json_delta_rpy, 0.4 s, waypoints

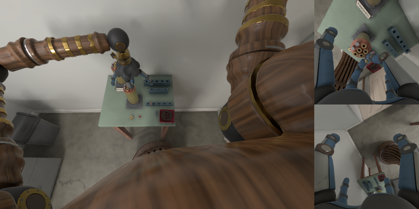R 109 -751 427, 0 0 -100, 0 100 0, 195, tips 0 -110 179, 109 0 179, 0 109 179, -109 0 179. L 534 -42 241, 0 0 -100, 93 -36 -1, 6, tips 0 12 178, 116 0 177, 0 -14 178, -116 0 177. Base. Camera 94 -26 829, 39 -16 -91, -37 -93 0

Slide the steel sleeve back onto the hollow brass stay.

{"right": {"position": {"x": -0.8, "y": 0.3, "z": 0.3}, "rotation": {"roll": 0.0, "pitch": -0.1, "yaw": 0.0}}, "left": {"position": {"x": -1.1, "y": 0.1, "z": -17.4}, "rotation": {"roll": -0.1, "pitch": -0.2, "yaw": 0.0}, "grip": 0.00, "thumb": {"thumb_x": 0.0, "thumb_y": -14.7, "thumb_z": -9.1}, "index": {"index_x": -0.4, "index_y": 0.0, "index_z": 0.2}, "middle": {"middle_x": -0.6, "middle_y": 19.3, "middle_z": -11.3}, "ring": {"ring_x": -0.4, "ring_y": 0.0, "ring_z": -0.2}}, "base": {"forward": 0.0, "left": 0.1, "turn_left": 0.0}}
